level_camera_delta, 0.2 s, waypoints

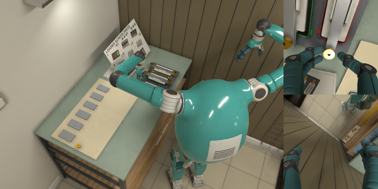R 666 1109 1167, 0 100 0, -97 0 -23, 126, tips 0 -75 146, 12 74 147, -12 74 147. L -10 1402 1231, 0 100 0, -27 0 -96, 32, tips 0 24 145, 12 -24 147, -12 -25 147. Base. Camera 2262, 0 79 62, 100 0 0

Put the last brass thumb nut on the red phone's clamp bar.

R500500500 L500489500t500501500i500500500m500500501
